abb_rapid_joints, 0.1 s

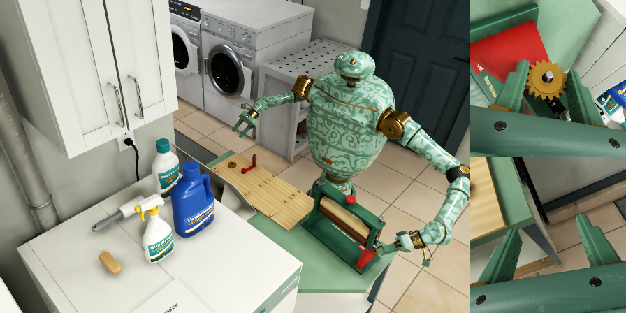R joints -51 19 50 127 -129 46 -29, 240 -530 876, 74 -16 -65, -21 -98 1, 62. L joints 6 76 -12 83 -65 63 21, 470 462 917, 50 -62 -60, 71 -10 70, 41. Torso joints 328. Base. Camera 1540 709 2098, -57 -55 -61, -70 71 1
T_ROB_R: MoveAbsJ [-51.5,19.1,50.1,126.6,-129.3,45.5,-29.0], vmax, fine, tool0;
T_ROB_R: g_MoveTo 61.9;
T_ROB_L: MoveAbsJ [5.7,75.6,-11.9,82.8,-65.1,62.7,21.3], vmax, fine, tool0;
T_ROB_L: g_MoveTo 41.3;
Set_torso [327.8];
Set_base [0.0,0.0,0.0];

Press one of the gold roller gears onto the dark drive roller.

T_ROB_R: MoveAbsJ [-51.5,19.0,50.2,126.7,-129.3,45.5,-29.0], vmax, fine, tool0;
T_ROB_L: MoveAbsJ [5.6,75.8,-12.3,84.1,-65.4,62.1,22.5], vmax, fine, tool0;
T_ROB_L: g_MoveTo 31.2;
Set_base [0.0,-0.1,0.0];
